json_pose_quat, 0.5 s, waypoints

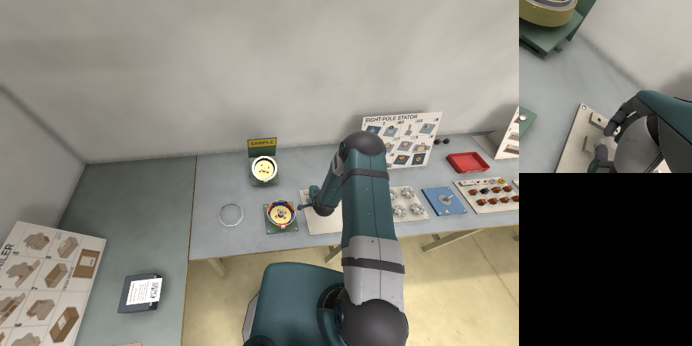R 550 63 827, 11 1 -99, 99 10 11, 7, tips 18 31 107, 18 63 108, 6 43 74. Base. Head 14 55. Camera 10 191 1758, 56 14 -82, 24 -97 0
{"arm": {"position": [0.550, 0.063, 0.827], "rotation": [0.036, 0.671, 0.739, 0.039], "gripper": 0.007, "thumb": [0.018, 0.031, 0.107], "index": [0.018, 0.063, 0.108], "middle": [0.006, 0.043, 0.074]}, "base": [0.000, 0.000, 0.000], "head": [0.244, 0.959]}

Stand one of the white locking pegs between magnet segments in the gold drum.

{"arm": {"position": [0.549, 0.063, 0.827], "gripper": 0.000, "thumb": [0.018, 0.036, 0.107], "index": [0.019, 0.054, 0.108], "middle": [0.006, 0.044, 0.073]}}
